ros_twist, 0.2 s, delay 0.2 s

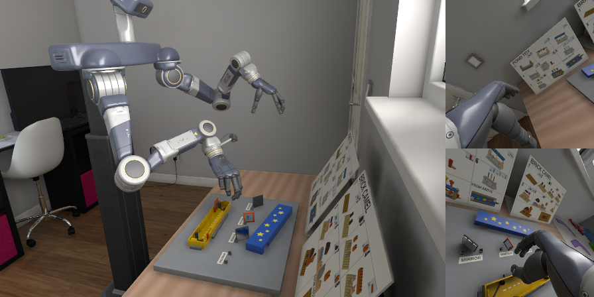R 463 -127 107, 6 -3 -100, 79 -61 6, 23, tips 15 28 124, 23 65 125, 6 66 125, -10 41 66, -22 39 58. L 514 235 326, 0 0 -100, -100 0 0, 96, tips 15 12 123, 21 -106 124, 4 -106 125, -13 -107 122, -28 -104 102. Base. Camera 769 -1037 579, -33 90 -30, 94 33 -5

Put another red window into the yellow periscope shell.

right_twist: {linear: {x: 0.089, y: -0.031, z: -0.012}, angular: {x: -0.01, y: -0.03, z: -0.67}}
right_gripper: {position: 0.023}
right_thumb: {thumb_x: 0.000, thumb_y: 0.000, thumb_z: 0.000}
right_index: {index_x: 0.000, index_y: 0.000, index_z: 0.000}
right_middle: {middle_x: 0.000, middle_y: 0.000, middle_z: 0.000}
right_ring: {ring_x: 0.000, ring_y: 0.000, ring_z: 0.000}
right_little: {little_x: 0.000, little_y: 0.000, little_z: 0.000}
left_twist: {linear: {x: 0.000, y: 0.000, z: 0.000}, angular: {x: 0.00, y: 0.00, z: 0.00}}
left_gripper: {position: 0.096}
left_thumb: {thumb_x: 0.000, thumb_y: 0.000, thumb_z: 0.000}
left_index: {index_x: 0.000, index_y: 0.000, index_z: 0.000}
left_middle: {middle_x: 0.000, middle_y: 0.000, middle_z: 0.000}
left_ring: {ring_x: 0.000, ring_y: 0.000, ring_z: 0.000}
left_little: {little_x: 0.000, little_y: 0.000, little_z: 0.000}
cmd_vel: {linear: {x: 0.000, y: 0.000}, angular: {z: 0.00}}
